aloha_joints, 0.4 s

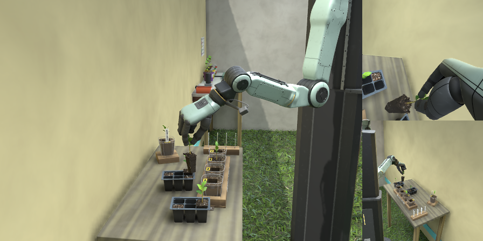R joints 32 4 107 -21 -68 -4, 494 -351 246, -15 -36 -92, 82 -57 9, 0, tips 20 44 148, 22 69 150, 8 52 84, -14 49 75. Torso joints 837. Base. Camera 1457 215 633, -82 -51 -27, -52 85 -3
[0.563, 0.068, 1.864, -0.368, -1.192, -0.071, 0.00, 0.020, 0.044, 0.148, 0.022, 0.069, 0.150, 0.008, 0.052, 0.084, -0.014, 0.049, 0.075, 0.837, 0.000, 0.000, 0.000]

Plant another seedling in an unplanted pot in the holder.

[0.468, 0.127, 1.767, -0.719, -1.469, 0.456, 0.00, 0.020, 0.046, 0.148, 0.022, 0.067, 0.149, 0.008, 0.052, 0.084, -0.014, 0.049, 0.075, 0.837, 0.000, 0.000, 0.000]
